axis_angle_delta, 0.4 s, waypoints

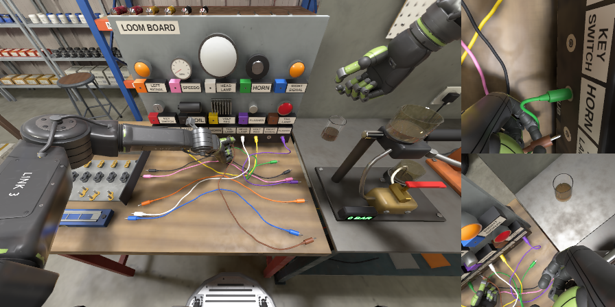R 475 -237 348, 8 81 -58, 45 -55 -71, 11, tips 18 28 106, 17 65 108, 6 44 74, -10 40 66, -21 39 60. L 603 -12 45, 64 -73 -26, 0 -34 94, 1, tips 18 -35 107, 19 -56 109, 7 -46 62, -10 -43 56, -22 -42 51. Base. Head 0 47. Camera 103 -2 528, 68 0 -73, 0 -100 0

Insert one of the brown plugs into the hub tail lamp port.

right gripper: 1.1; thumb: 0.0 0.0 0.0; index: 0.0 0.0 0.0; middle: 0.0 0.0 0.0; ring: 0.0 0.0 0.0; little: 0.0 0.0 0.1
left position: 0.8 0.0 0.0; gripper: 0.0; thumb: 0.1 -0.7 -0.3; index: 0.1 0.8 -0.4; middle: 0.0 0.0 0.0; ring: 0.0 0.0 0.0; little: 0.0 0.0 0.0
head: 0.1 0.0
